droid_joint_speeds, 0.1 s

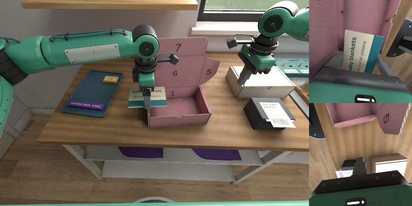R joints 123 57 -119 109 106 -84 -47, 544 -327 162, 0 0 -100, 100 5 0, 0. L joints 93 22 -88 104 94 -93 -6, 523 21 114, -1 0 -100, -100 -3 1, 100. Torso joints 507. Base. Head -1 49. Camera 134 -2 515, 66 -1 -75, -1 -100 0

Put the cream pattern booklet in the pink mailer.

[0.00, 0.00, 0.00, 0.00, 0.00, 0.00, 0.00, 1.00, -0.03, -0.75, -0.01, -0.60, -0.05, -0.05, 0.23, 0.12, 0.000, 0.000, 0.000, 0.00, 0.00, 0.00]
